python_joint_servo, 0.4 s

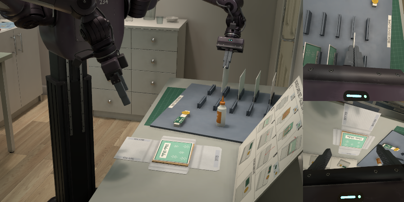R joints 126 46 -122 122 -50 12 109, 456 -89 204, 20 33 -92, -86 51 0, 110. L joints 60 116 -78 95 -65 45 -161, 292 537 154, 28 -50 -82, -85 -52 3, 1. Torso joints 733. Base. Camera 1375 -699 600, -74 57 -36, 61 79 2
right.servo_j([2.202, 0.795, -2.129, 2.130, -0.872, 0.203, 1.906])
right.gripper.move(0.110)
left.servo_j([1.050, 2.021, -1.355, 1.656, -1.130, 0.785, -2.818])
left.gripper.move(0.001)
torso.move(0.733)
base.move(0.000, 0.000, 0.000)

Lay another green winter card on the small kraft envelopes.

right.servo_j([2.198, 0.793, -2.130, 2.130, -0.869, 0.198, 1.905])
left.servo_j([1.187, 1.935, -1.355, 1.854, -1.131, 0.672, -2.477])
left.gripper.move(0.000)
torso.move(0.735)
